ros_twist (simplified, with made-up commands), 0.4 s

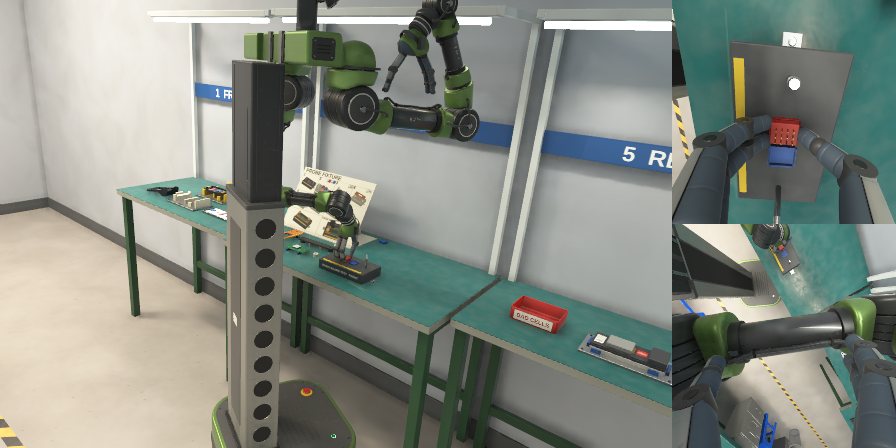R 265 -213 1504, 0 0 -100, 100 0 0, 126, tips 0 -75 146, 12 74 147, -12 74 147. L 278 112 857, -1 1 -100, 91 42 0, 26, tips 0 22 145, 12 -21 146, -12 -21 146. Base. Camera -536 -1426 1572, 42 85 -32, 90 -42 6

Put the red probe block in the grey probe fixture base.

right_twist: {linear: {x: 0.000, y: 0.000, z: 0.000}, angular: {x: 0.00, y: 0.00, z: 0.00}}
right_gripper: {position: 0.126}
right_thumb: {thumb_x: 0.000, thumb_y: 0.000, thumb_z: 0.000}
right_index: {index_x: 0.000, index_y: 0.000, index_z: 0.000}
right_middle: {middle_x: 0.000, middle_y: 0.000, middle_z: 0.000}
left_twist: {linear: {x: 0.000, y: 0.000, z: 0.000}, angular: {x: 0.00, y: 0.00, z: 0.00}}
left_gripper: {position: 0.033}
left_thumb: {thumb_x: 0.000, thumb_y: 0.019, thumb_z: 0.003}
left_index: {index_x: 0.000, index_y: -0.017, index_z: 0.002}
left_middle: {middle_x: 0.000, middle_y: -0.017, middle_z: 0.002}
cmd_vel: {linear: {x: 0.000, y: 0.000}, angular: {z: 0.000}}
